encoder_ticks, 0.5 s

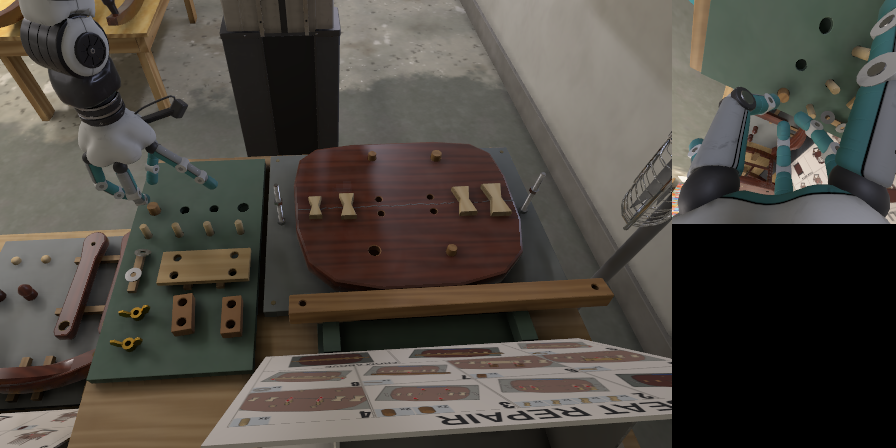R joints 29 48 113 0 19 -4, 463 -219 920, 0 0 -100, 91 -41 0, 27, tips 0 -22 147, 112 -36 129, 13 17 146, -13 17 147, -113 -36 129. Torso joints 867. Base. Camera 958 70 1435, -61 4 -79, 6 100 1
2372,2594,3333,2047,2266,1998,27,0,-22,147,112,-36,129,13,17,146,-13,17,147,-113,-36,129,867,0,0,2048

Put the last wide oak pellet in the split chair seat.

2375,2621,3320,2039,2248,2005,27,0,-21,147,113,-36,129,13,18,147,-13,17,147,-113,-36,129,868,0,0,2048
